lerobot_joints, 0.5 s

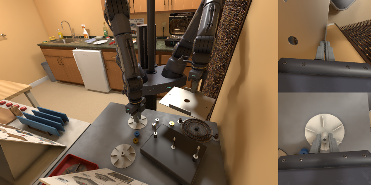R joints -19 37 -26 121 -11 24 -29, 384 -212 27, 0 0 -100, -61 79 0, 19. L joints -22 27 3 106 -23 58 77, 413 87 171, 0 0 -100, -62 79 0, 3. Torso joints 569. Base. Camera 884 -286 539, -82 15 -56, 22 97 -6
{"right_j1.pos": -18.6, "right_j2.pos": 37.4, "right_j3.pos": -25.6, "right_j4.pos": 120.8, "right_j5.pos": -11.4, "right_j6.pos": 23.9, "right_j7.pos": -29.1, "right_grip.pos": 17, "left_j1.pos": -21.6, "left_j2.pos": 27.4, "left_j3.pos": 2.6, "left_j4.pos": 105.6, "left_j5.pos": -23.3, "left_j6.pos": 57.9, "left_j7.pos": 76.5, "left_grip.pos": 2, "t1.pos": 569.5, "forward.pos": 0.0, "left.pos": 0.0, "turn_left.pos": 0.0}

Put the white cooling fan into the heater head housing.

{"right_j1.pos": -24.8, "right_j2.pos": 28.6, "right_j3.pos": -27.5, "right_j4.pos": 112.5, "right_j5.pos": -10.6, "right_j6.pos": 42.0, "right_j7.pos": -29.2, "right_grip.pos": 0, "left_j1.pos": -21.4, "left_j2.pos": 27.2, "left_j3.pos": 2.7, "left_j4.pos": 105.8, "left_j5.pos": -23.2, "left_j6.pos": 57.6, "left_j7.pos": 76.4, "left_grip.pos": 0, "t1.pos": 569.6, "forward.pos": 0.1, "left.pos": 0.0, "turn_left.pos": 0.0}
